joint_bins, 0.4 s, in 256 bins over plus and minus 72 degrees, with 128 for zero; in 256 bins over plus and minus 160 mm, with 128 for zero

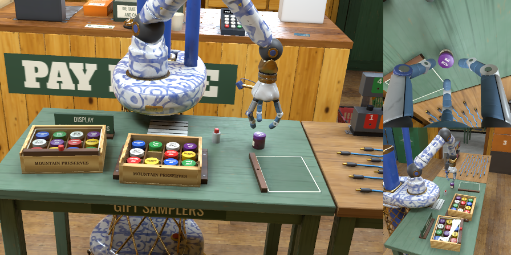R joints -40 42 32 109 -35 39 -32, 245 399 94, -1 -1 -100, -58 82 0, 52, tips 0 -34 146, 29 17 146, -30 17 147. Torso joints 591. Base. Camera 1708 170 760, -90 0 -43, -2 100 4

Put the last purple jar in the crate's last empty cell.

126 132 125 128 125 124 131 94 128 128 128 128 128 128 128 128 128 128 128 128 128
